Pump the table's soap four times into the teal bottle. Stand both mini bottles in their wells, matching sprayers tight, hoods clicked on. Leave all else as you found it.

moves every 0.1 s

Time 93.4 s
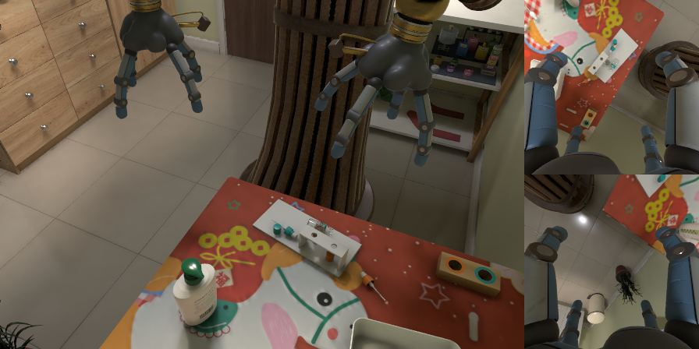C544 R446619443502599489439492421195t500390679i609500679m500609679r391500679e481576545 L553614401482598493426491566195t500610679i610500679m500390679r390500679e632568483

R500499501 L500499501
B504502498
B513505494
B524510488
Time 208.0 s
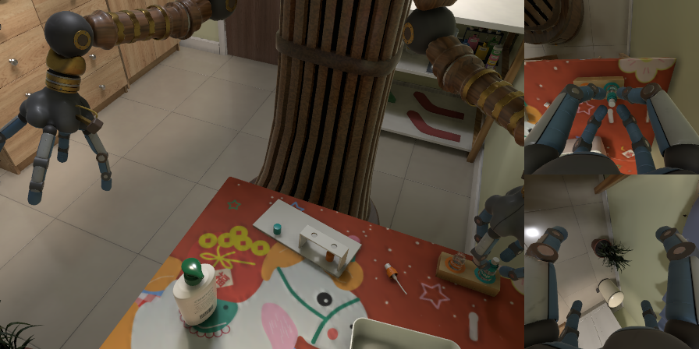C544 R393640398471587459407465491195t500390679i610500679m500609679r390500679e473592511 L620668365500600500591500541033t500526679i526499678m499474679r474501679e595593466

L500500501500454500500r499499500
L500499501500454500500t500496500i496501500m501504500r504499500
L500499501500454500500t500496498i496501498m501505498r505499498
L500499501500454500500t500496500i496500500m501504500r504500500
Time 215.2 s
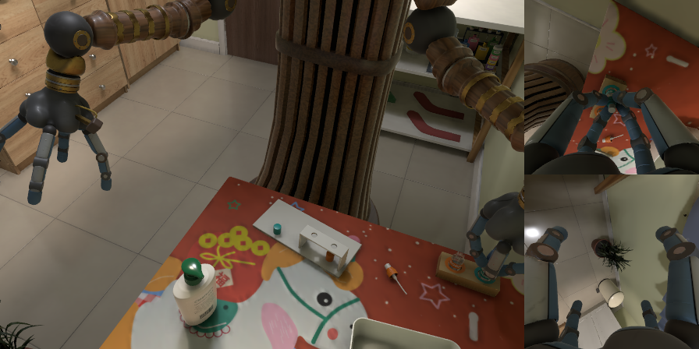C544 R393640398471587459407465491195t500390679i610500679m500609679r390500679e473592511 L620672365500600500568500427013t500516678i514493677m492484676r484508677e596593465

L499512503501524500500
hold
hold
L500505503500493500500
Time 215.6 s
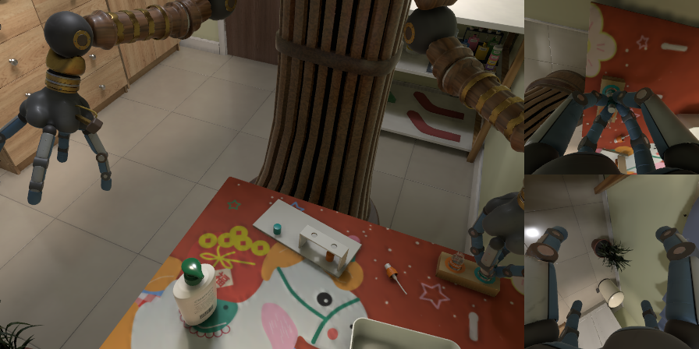C544 R393640398471587459407465491195t500390679i610500679m500609679r390500679e473592511 L620672365500600500553499415013t500516678i514492677m491484676r485509677e596593465

L500498503500486500500t500491495i488504494m504511494r512496494
L500495502501487500500t500497498i496502498m502504498r505498498
L500493502501490500500t500501500i500499500m499500500r500500499
L499493501i501499499m499500499r499500499
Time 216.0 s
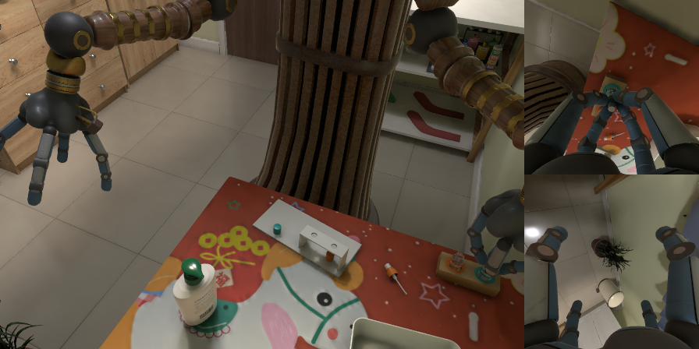C544 R393640398471587459407465491195t500390679i610500679m500609679r390500679e473592511 L620670365500600500567500426016t500518679i516493678m491482677r483509678e596593466

Lt500501499i501499499m499499499r499500499
L500499502500500501500t500502499i502499499m500498499r499500499
Lt500507500i507501500m502494500r495498500
Lt500509500i510504501m506490501r490495501
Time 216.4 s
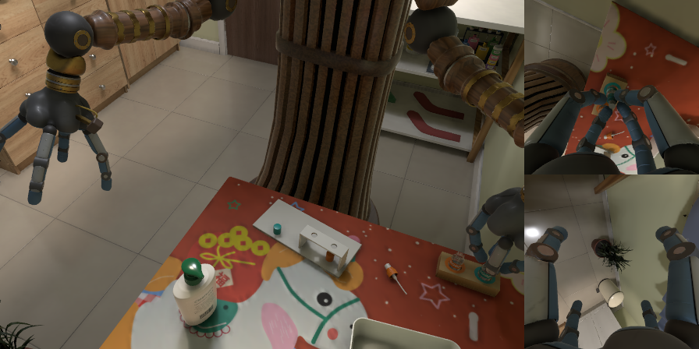C544 R393640398471587459407465491195t500390679i610500679m500609679r390500679e473592511 L620670365500600500567501426024t500522678i520492677m492479677r480508677e596593466

Li509506502m507492502r491493502
Li506506502m506496502
Lm504499501r498496501
hold
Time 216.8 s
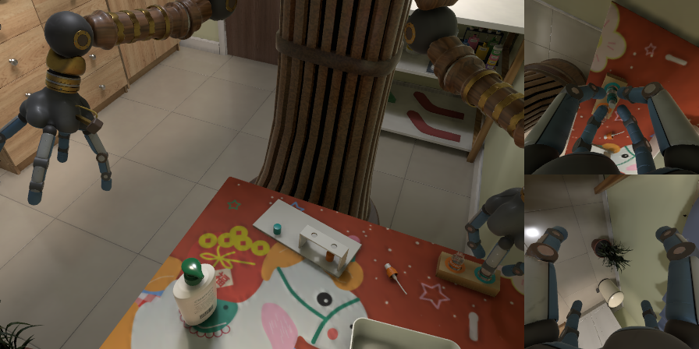C544 R393640398471587459407465491195t500390679i610500679m500609679r390500679e473592511 L620670365500600500567501426035t500527678i527499679m499472679r473501679e596593466

Li501501500
Lt500500501
hold
hold
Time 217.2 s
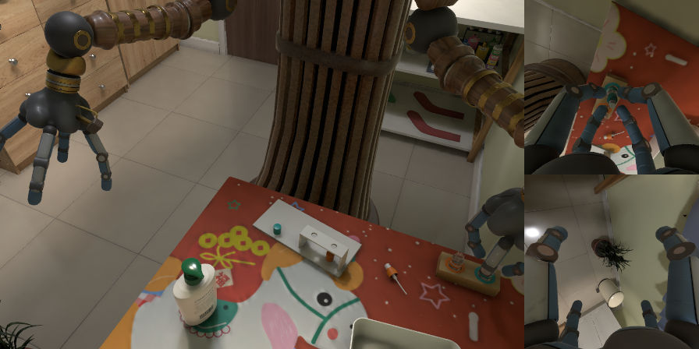C544 R393640398471587459407465491195t500390679i610500679m500609679r390500679e473592511 L620670365500600500567501426036t500528679i528500679m500472679r472500679e596593466

hold
hold
hold
hold
